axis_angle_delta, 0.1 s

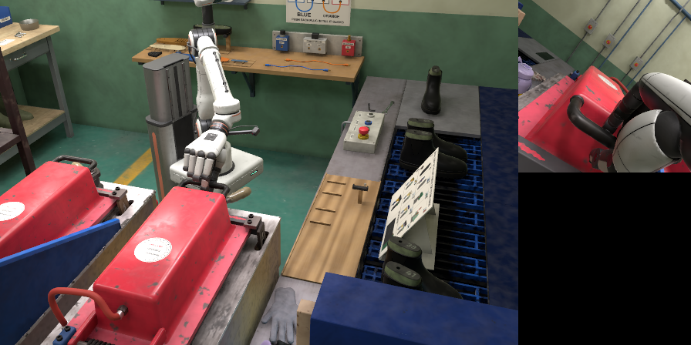R 444 -438 1068, 15 -47 -87, 28 -82 49, 3, tips 22 49 177, 22 83 178, 9 64 108, -14 57 94, -30 56 84. Base. Camera 1408 -1386 1947, -53 67 -52, 79 61 -3

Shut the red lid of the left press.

position: -0.1 0.1 -0.8; rotation: 0.97 -0.22 0.00 0.4; gripper: 0.2; thumb: 0.0 0.0 0.0; index: 0.0 0.1 0.0; middle: 0.0 -0.2 -0.3; ring: 0.0 0.0 0.0; little: 0.0 0.0 0.0
base: 0.0 0.0 0.0
